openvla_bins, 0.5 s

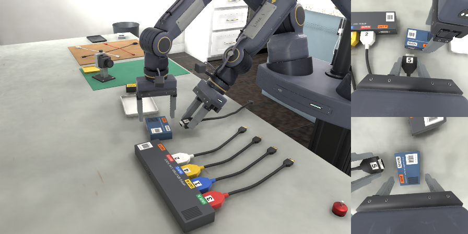R -57 -5 903, -2 87 49, -97 10 -22, 86. L 41 11 888, -60 77 20, -31 -46 83, 39. Camera 488, 1 -87 -49

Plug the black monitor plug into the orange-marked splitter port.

121 158 57 128 99 118 198 194 143 93 136 160 115 58
